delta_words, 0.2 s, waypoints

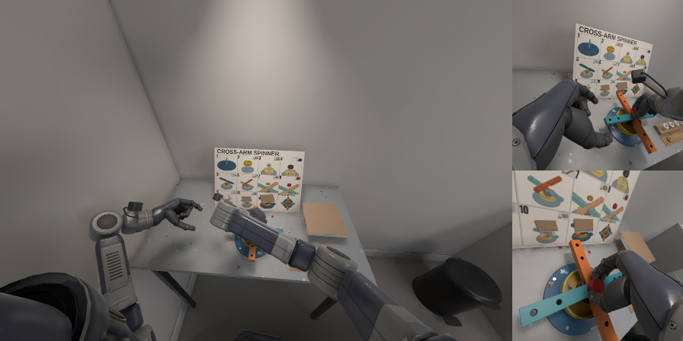R -13 619 373, -2 100 2, 77 0 63, 20, tips 15 31 124, 24 63 125, 7 70 125, -10 43 56, -22 41 51. L -212 517 346, 81 59 -5, -7 0 -100, 41, tips 15 -8 125, 15 -85 126, 6 -43 74, -10 -41 66, -21 -39 60. Base. Camera 709, 0 65 76, 100 0 0

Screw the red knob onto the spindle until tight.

R right 3 up 1 near 3 tipnear 1 cw 11 tipright 1 close 15t509525490i498488495m498485495r500500500l500500500 L right 1 up 1 near 1 tipaway 0t500500500i500500500m500500500r500500500l500500500 B500499500
